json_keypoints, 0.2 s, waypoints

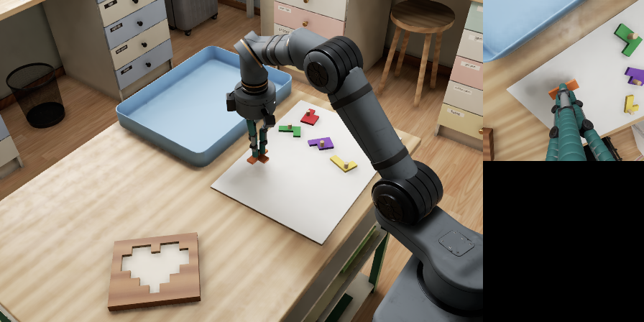R 634 -122 71, -1 0 -100, 21 -98 0, 10. Camera 24 652 957, 48 -55 -68, -78 -62 -5
{"arm": {"points": [635.4, -122.1, 190.7, 631.1, -106.9, 70.8, 637.4, -136.6, 70.6]}}

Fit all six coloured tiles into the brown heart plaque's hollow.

{"arm": {"points": [634.9, -116.5, 191.7, 631.3, -103.7, 71.8, 636.6, -129.0, 71.7]}}
